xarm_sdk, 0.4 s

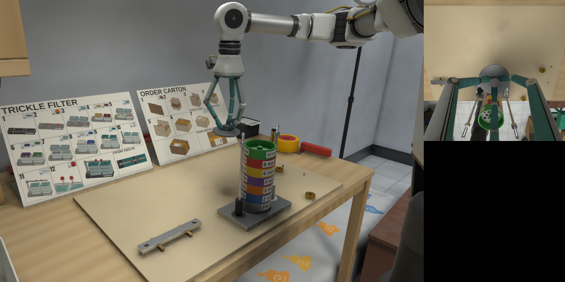R 426 -387 1044, 0 0 -100, -87 -50 0, 18, tips 0 -15 198, 14 8 199, -13 8 198. Base. Camera 204 441 1301, 29 -90 -33, -95 -31 2
arm.set_servo_cartesian([426.3, -386.9, 1043.8, -179.9, -0.1, -60.0])
arm.set_gripper_position(88)
arm.move_thumb(0.0, -15.1, 197.6)
arm.move_index(13.6, 7.8, 198.6)
arm.move_middle(-13.4, 7.8, 198.4)
base.move(0.0, 0.0, 0.0)

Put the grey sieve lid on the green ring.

arm.set_servo_cartesian([340.2, -324.8, 1064.2, -180.1, 0.2, -60.0])
arm.set_gripper_position(17)
arm.move_thumb(0.0, 0.6, 191.9)
arm.move_index(-10.3, -6.2, 188.6)
arm.move_middle(9.5, -5.2, 188.5)
base.move(0.1, -0.2, 0.0)
